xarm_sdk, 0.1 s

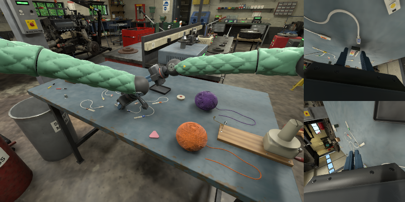R 896 -62 97, 42 74 -52, -26 -44 -86, 5. L 761 68 21, 46 45 -77, -70 72 0, 38. Camera 149 -13 447, 83 -11 -55, -13 -99 0
right.set_servo_cartesian([895.7, -62.5, 96.7, -121.0, 0.3, -29.9])
right.set_gripper_position(42)
left.set_servo_cartesian([761.5, 67.7, 20.7, 180.0, 39.9, -135.9])
left.set_gripper_position(292)

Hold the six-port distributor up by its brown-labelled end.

right.set_servo_cartesian([895.6, -62.7, 96.9, -121.0, 0.2, -29.9])
right.set_gripper_position(0)
left.set_servo_cartesian([763.1, 69.7, 17.7, 180.0, 39.9, -135.9])
